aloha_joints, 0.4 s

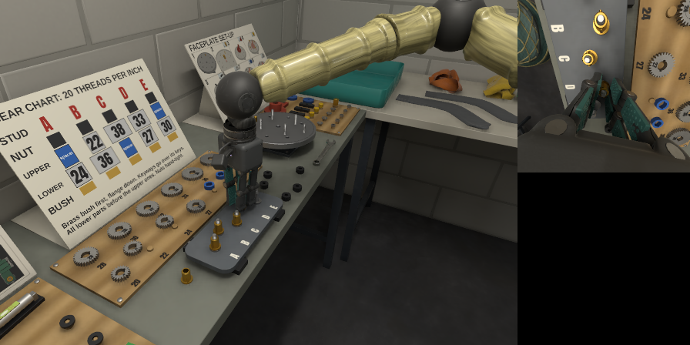R joints 104 33 70 98 -80 -77 -19, 766 -79 48, 0 0 -100, 99 -16 0, 18. Torso joints 565. Camera 356 402 509, 51 -67 -53, -79 -61 1
[1.820, 0.572, 1.222, 1.713, -1.390, -1.339, -0.327, 0.16, 0.565]

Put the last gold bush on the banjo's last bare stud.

[1.856, 0.541, 1.252, 1.704, -1.349, -1.380, -0.298, 0.16, 0.565]
